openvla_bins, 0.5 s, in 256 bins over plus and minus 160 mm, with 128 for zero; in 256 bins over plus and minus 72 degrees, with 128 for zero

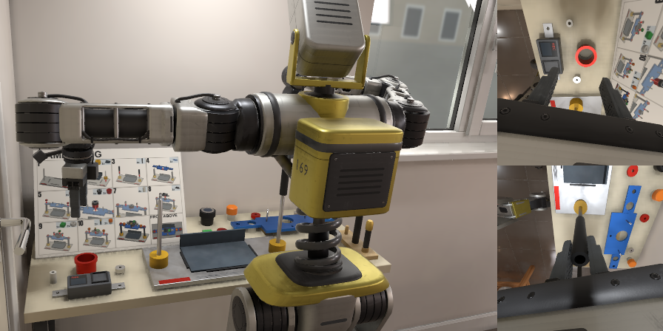R 109 -36 1284, -7 95 30, -58 -28 76, 21. L -419 102 1146, -8 95 30, -11 -31 94, 62. Base. Camera 668, 8 -95 -30

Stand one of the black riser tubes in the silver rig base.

123 195 149 128 128 128 30 128 128 128 128 128 128 143 128 128 128
